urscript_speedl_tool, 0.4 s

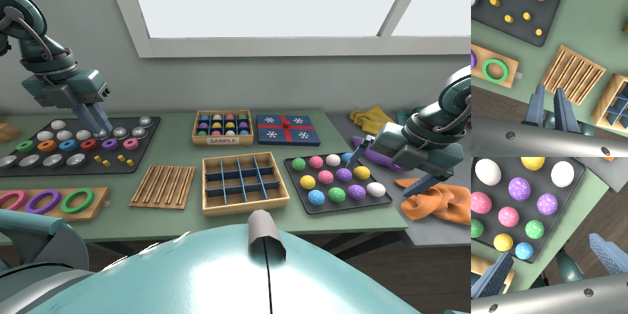R 339 309 216, 1 100 -1, 75 -1 -66, 110. L -328 237 311, 0 100 0, 98 0 20, 15. Base. Head 8 48. Camera 460, 0 74 67, 100 0 0

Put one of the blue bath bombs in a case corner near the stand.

speedl(in_tool([-0.001, -0.001, 0.000, 0.00, 0.00, 0.02]), a=5) # right
rq_move(0) # right
speedl(in_tool([0.000, 0.000, 0.000, 0.00, 0.00, 0.00]), a=5) # left
rq_move(221) # left
set_base([-0.005, 0.014, 0.021])
set_head([0.00, 0.00])
